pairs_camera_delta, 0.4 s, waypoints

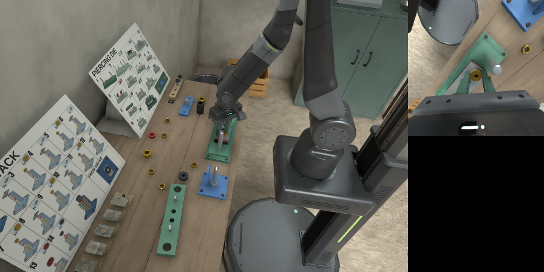R 68 -15 1029, -6 71 71, -84 35 -42, 27. Base. Camera 775, 6 -71 -70

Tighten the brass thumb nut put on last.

position x=+0 y=+1 z=+0 rotation rx=-0.4 ry=+3.1 rz=+2.9 grip=-27 | base forward=+0 left=+0 turn_left=+0.0
